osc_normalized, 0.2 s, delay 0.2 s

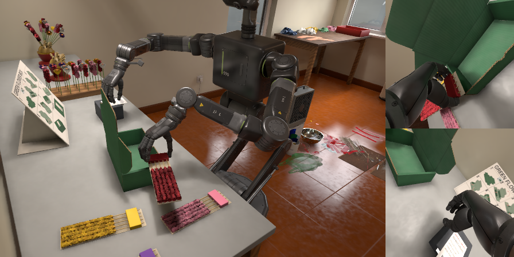R 515 -323 902, 0 0 -100, 94 35 0, 21, tips 15 29 124, 21 65 125, 4 65 125, -13 66 121, -27 68 109. L 586 139 882, 10 24 -97, -92 40 0, 66, tips 14 -8 125, 21 -89 126, 4 -89 125, -12 -87 122, -27 -85 109. Base. Camera 1010 791 1439, -57 -65 -50, -77 64 6

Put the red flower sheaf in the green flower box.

[0.000, 0.000, 0.000, 0.000, 0.000, 0.000, 0.55, 0.000, 0.000, 0.000, 0.000, 0.000, 0.000, 0.000, 0.000, 0.000, 0.000, 0.000, 0.000, 0.000, 0.000, 0.000, -0.002, -0.291, 0.003, -0.002, 0.004, 0.065, -0.06, 0.000, 0.000, 0.000, 0.000, 0.000, 0.000, 0.000, 0.000, 0.000, 0.000, 0.000, 0.000, 0.000, 0.000, 0.000, 0.000, 0.000, 0.000]
